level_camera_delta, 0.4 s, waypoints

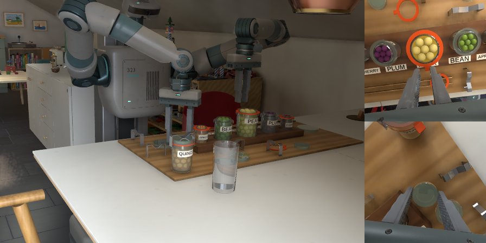R 0 366 1236, 0 100 0, -96 0 29, 55. L 230 264 1447, 0 100 0, -85 0 -53, 22. Base. Camera 1171, 1 24 97, 100 -3 0

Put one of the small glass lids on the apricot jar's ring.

R534445525500502500490 L582498456500491500549 B500500500
